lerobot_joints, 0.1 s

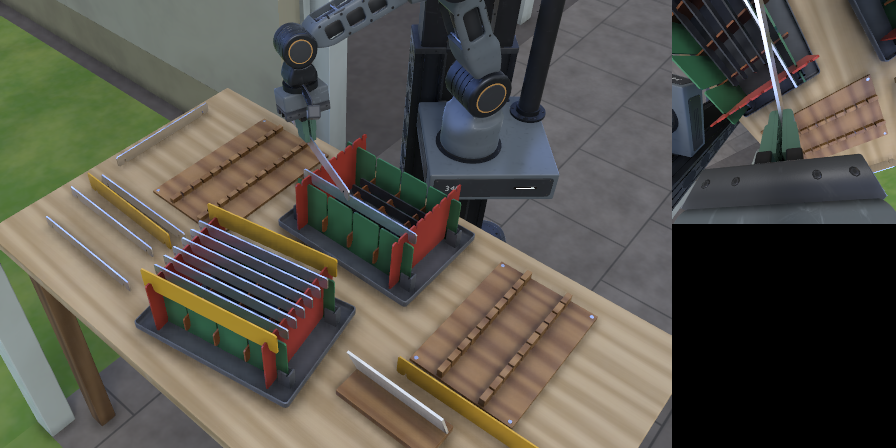R joints 67 14 97 11 71 -97, 263 -383 1020, 16 10 -98, 44 -90 -2, 3. Torso joints 429. Base. Camera 1446 -340 1952, -70 1 -71, 1 100 0
{"j1.pos": 66.7, "j2.pos": 13.7, "j3.pos": 96.8, "j4.pos": 11.4, "j5.pos": 71.3, "j6.pos": -96.8, "grip.pos": 3, "t1.pos": 429.4, "forward.pos": 0.0, "left.pos": 0.0, "turn_left.pos": 0.0}

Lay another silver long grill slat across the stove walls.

{"j1.pos": 60.7, "j2.pos": 12.2, "j3.pos": 100.8, "j4.pos": 12.6, "j5.pos": 69.7, "j6.pos": -101.1, "grip.pos": 0, "t1.pos": 429.5, "forward.pos": 0.3, "left.pos": 0.0, "turn_left.pos": 0.0}
